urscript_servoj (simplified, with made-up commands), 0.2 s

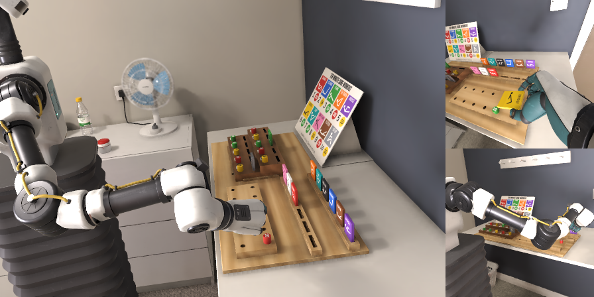R joints 16 58 77 96 -60 7, 506 -465 1046, 13 70 -71, 98 -18 0, 29, tips 15 16 124, 15 76 125, 6 45 63, -10 42 56, -22 42 51. Torso joints 457. Base. Camera 323 -1244 1574, 17 90 -39, 96 -24 -12
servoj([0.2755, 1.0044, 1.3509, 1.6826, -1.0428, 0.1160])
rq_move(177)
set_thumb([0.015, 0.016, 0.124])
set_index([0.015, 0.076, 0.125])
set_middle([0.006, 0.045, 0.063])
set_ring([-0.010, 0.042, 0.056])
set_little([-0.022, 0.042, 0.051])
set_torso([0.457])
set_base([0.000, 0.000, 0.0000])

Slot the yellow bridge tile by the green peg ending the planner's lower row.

servoj([0.2735, 1.0151, 1.3620, 1.6909, -1.0423, 0.1269])
rq_move(217)
set_thumb([0.015, 0.028, 0.122])
set_index([0.016, 0.064, 0.123])
set_little([-0.021, 0.042, 0.050])
set_base([0.000, 0.000, -0.0003])
